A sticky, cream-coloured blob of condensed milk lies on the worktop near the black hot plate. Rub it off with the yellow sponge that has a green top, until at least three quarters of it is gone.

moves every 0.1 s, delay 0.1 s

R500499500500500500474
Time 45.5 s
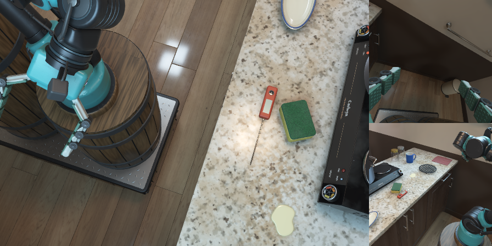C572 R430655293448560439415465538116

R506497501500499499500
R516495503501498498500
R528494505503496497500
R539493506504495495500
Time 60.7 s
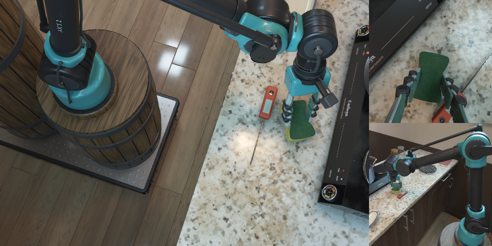C572 R566719322510594467402505483041

hold
hold
hold
hold
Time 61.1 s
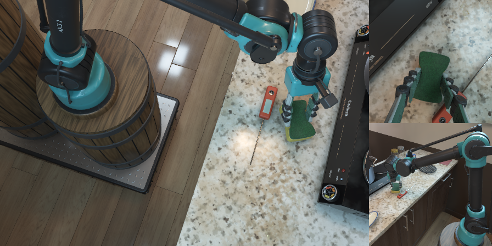C572 R566719322510594467402505483041

R499499500500500500538
hold
hold
hold
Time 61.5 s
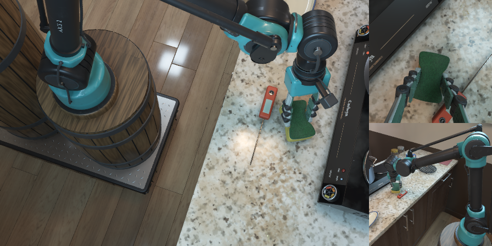C572 R566719322510594467402504483054

hold
R500499501
hold
hold
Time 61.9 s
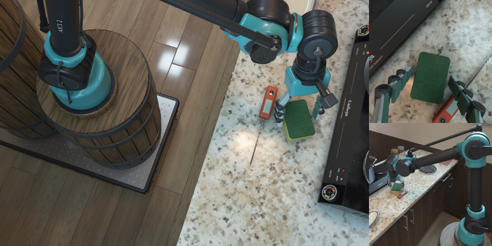C572 R566719322510594467402504483080

R499497500
R498490503
R495482506
R491474507
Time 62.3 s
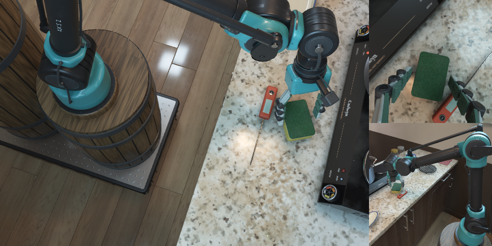C572 R565715323510594468402504483080

R487469508
R481465508
R476464507
R473469504
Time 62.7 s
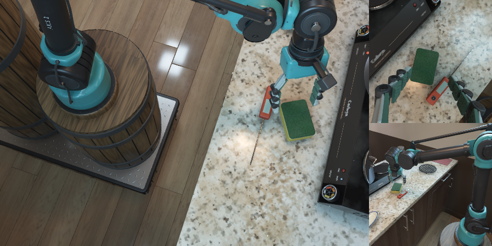C572 R556699327510594468402505483080

R473475502
R476480501
R481486501
R490493500
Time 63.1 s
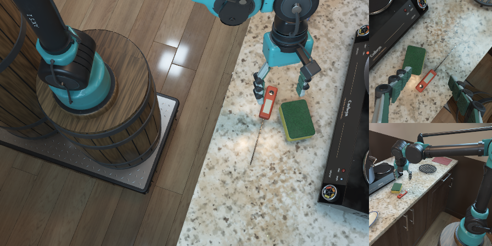C572 R547691328510594468402505483080

R497497500
hold
hold
hold
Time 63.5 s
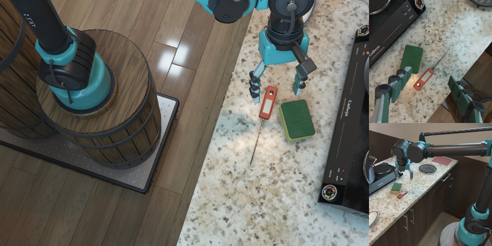C572 R547691327510594468402505483080

hold
hold
hold
hold
